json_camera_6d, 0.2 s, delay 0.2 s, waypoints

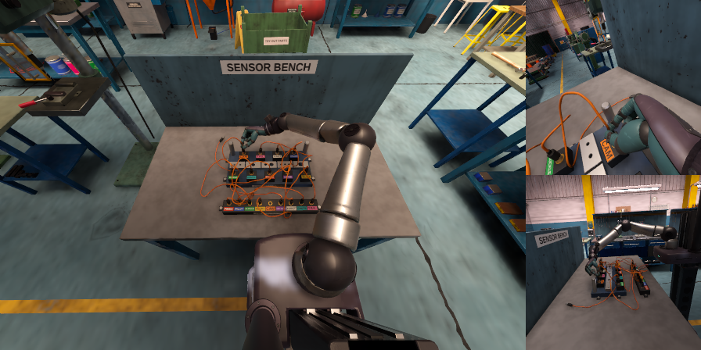R -96 -144 865, -55 80 21, -72 -59 37, 0, tips 16 38 123, 17 51 124, 6 44 70, -10 40 62, -21 39 56. Base. Head 0 57. Camera 763, 0 -54 -84
{"arm": {"position": [-0.096, -0.144, 0.865], "rotation": [-0.425, -0.054, -0.904, -0.715, -0.591, 0.372], "gripper": 0.000, "thumb": [0.016, 0.038, 0.123], "index": [0.017, 0.051, 0.124], "middle": [0.006, 0.044, 0.070], "ring": [-0.010, 0.040, 0.062], "little": [-0.021, 0.039, 0.056]}, "base": [0.000, 0.000, 0.000], "head": [0.000, 1.000]}

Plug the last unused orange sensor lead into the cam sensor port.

{"arm": {"position": [-0.094, -0.135, 0.873], "rotation": [-0.420, -0.046, -0.906, -0.716, -0.597, 0.362], "gripper": 0.000, "thumb": [0.016, 0.048, 0.120], "index": [0.018, 0.041, 0.120], "middle": [0.006, 0.044, 0.065], "ring": [-0.010, 0.041, 0.058], "little": [-0.021, 0.039, 0.053]}, "base": [0.000, 0.001, 0.000], "head": [0.000, 1.000]}
